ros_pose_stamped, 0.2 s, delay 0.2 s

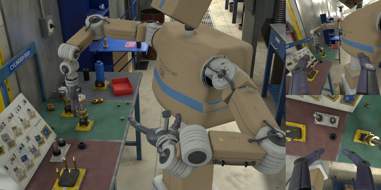R 414 -375 215, 0 -1 -100, -36 -93 1, 48, tips 0 -32 146, 0 32 146. L 281 258 484, -22 -97 -7, -97 23 -6, 126, tips 0 75 146, 0 -74 147. Base. Camera 641 1047 1013, -34 -82 -46, -92 39 -3
right_pose: {position: {x: 0.4141, y: -0.3754, z: 0.2155}, orientation: {x: 0.983, y: -0.182, z: -0.001, w: 0.004}}
right_gripper: {position: 0.0476}
right_thumb: {thumb_x: 0.0000, thumb_y: -0.0324, thumb_z: 0.1462}
right_index: {index_x: 0.0000, index_y: 0.0318, index_z: 0.1465}
left_pose: {position: {x: 0.2809, y: 0.2581, z: 0.4843}, orientation: {x: 0.440, y: -0.584, z: 0.440, w: 0.521}}
left_gripper: {position: 0.1261}
left_thumb: {thumb_x: 0.0000, thumb_y: 0.0746, thumb_z: 0.1460}
left_index: {index_x: 0.0000, index_y: -0.0741, index_z: 0.1465}
base: {forward: 0.0000, left: 0.0000, turn_left: 0.000}

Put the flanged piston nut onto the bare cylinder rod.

right_pose: {position: {x: 0.4132, y: -0.3752, z: 0.1225}, orientation: {x: 0.996, y: -0.088, z: 0.000, w: 0.002}}
right_gripper: {position: 0.0475}
right_thumb: {thumb_x: 0.0000, thumb_y: -0.0326, thumb_z: 0.1465}
right_index: {index_x: 0.0000, index_y: 0.0323, index_z: 0.1467}
left_pose: {position: {x: 0.2812, y: 0.2582, z: 0.4842}, orientation: {x: 0.440, y: -0.585, z: 0.440, w: 0.521}}
base: {forward: 0.0000, left: 0.0002, turn_left: 0.001}
